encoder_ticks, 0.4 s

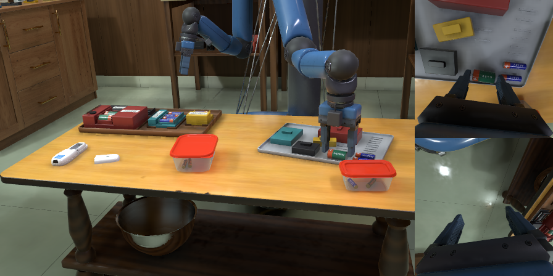R joints -24 -5 134 0 -113 31, 388 -79 102, 25 11 -96, 11 98 14, 94. L joints 83 35 66 0 -101 -42, 145 767 35, 0 0 -100, -66 75 0, 58. Torso joints 298. Base. Camera 712 1750 505, -20 -91 -36, -97 24 -6
1776,1992,3570,2048,760,2404,94,2996,2442,2802,2049,899,1569,58,298,0,0,2048

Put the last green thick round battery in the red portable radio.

1776,1992,3570,2048,760,2404,94,2996,2442,2800,2049,900,1569,38,298,0,0,2048
